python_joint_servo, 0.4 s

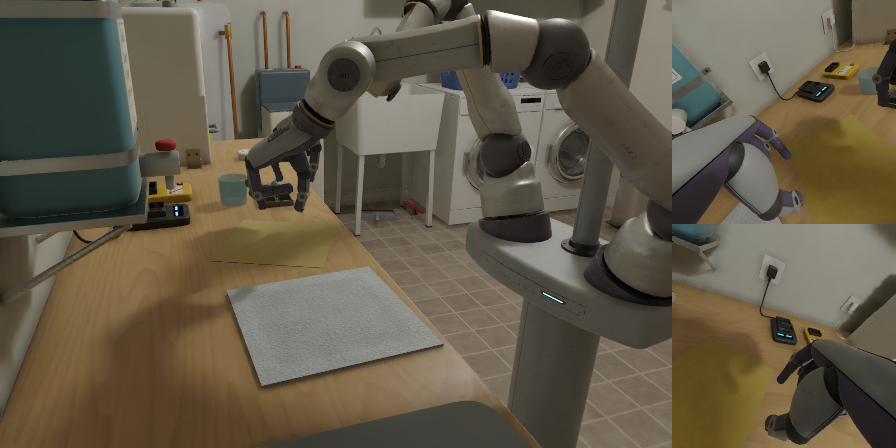R joints -9 14 122 -77 37 106, 528 -265 102, 7 15 -99, 80 -60 -3, 22, tips 16 20 137, 25 81 138, 5 36 99, -11 30 88. L joints -32 51 60 -13 44 9, 629 -81 112, -11 -13 -99, -88 48 3, 23, tips 16 -20 137, 25 -81 138, 6 -37 99, -11 -31 88. Camera 904 692 398, -41 -83 -37, -90 44 0
right.servo_j([-0.165, 0.252, 2.133, -1.342, 0.650, 1.851])
right.gripper.move(0.022)
right.move_thumb(0.016, 0.020, 0.137)
right.move_index(0.025, 0.081, 0.138)
right.move_middle(0.005, 0.036, 0.099)
right.move_ring(-0.011, 0.030, 0.088)
left.servo_j([-0.554, 0.895, 1.052, -0.226, 0.765, 0.155])
left.gripper.move(0.023)
left.move_thumb(0.016, -0.020, 0.137)
left.move_index(0.025, -0.081, 0.138)
left.move_middle(0.006, -0.037, 0.099)
left.move_ring(-0.011, -0.031, 0.088)

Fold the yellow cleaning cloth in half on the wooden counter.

right.servo_j([-0.113, 0.359, 2.166, -1.571, 0.603, 2.114])
right.gripper.move(0.023)
left.servo_j([-0.528, 1.016, 0.990, -0.207, 0.692, 0.123])
left.gripper.move(0.022)
left.move_thumb(0.016, -0.020, 0.138)
left.move_index(0.025, -0.082, 0.138)
left.move_middle(0.005, -0.036, 0.098)
